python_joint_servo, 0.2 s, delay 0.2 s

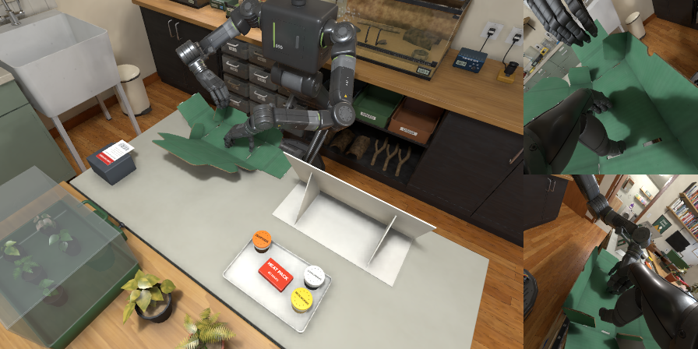R joints 52 37 -35 106 90 -81 -33, 438 -92 931, 0 19 -98, 9 98 19, 44, tips 15 17 124, 21 76 125, 4 77 125, -12 77 122, -28 79 109. L joints 57 26 -52 85 78 -75 -42, 503 55 817, 1 -1 -100, -10 99 -1, 70, tips 16 -3 124, 21 -88 126, 4 -88 125, -12 -90 121, -28 -91 109. Torso joints 250. Base. Camera 1211 633 1660, -55 -37 -75, -57 82 1
right.servo_j([0.913, 0.638, -0.618, 1.850, 1.574, -1.421, -0.580])
right.gripper.move(0.044)
right.move_thumb(0.015, 0.017, 0.124)
right.move_index(0.021, 0.076, 0.125)
right.move_middle(0.004, 0.077, 0.125)
right.move_ring(-0.012, 0.077, 0.122)
right.move_little(-0.028, 0.079, 0.109)
left.servo_j([0.988, 0.456, -0.899, 1.483, 1.370, -1.301, -0.730])
left.gripper.move(0.070)
left.move_thumb(0.016, -0.003, 0.124)
left.move_index(0.021, -0.088, 0.126)
left.move_middle(0.004, -0.088, 0.125)
left.move_ring(-0.012, -0.090, 0.121)
left.move_little(-0.028, -0.091, 0.109)
torso.move(0.250)
base.move(0.000, 0.000, 0.000)

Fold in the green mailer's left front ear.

right.servo_j([1.001, 0.488, -0.775, 1.637, 1.387, -1.423, -0.600])
right.gripper.move(0.046)
right.move_index(0.021, 0.077, 0.125)
left.servo_j([0.976, 0.453, -0.913, 1.471, 1.355, -1.296, -0.736])
left.gripper.move(0.068)
left.move_thumb(0.015, -0.006, 0.125)
left.move_index(0.021, -0.089, 0.126)
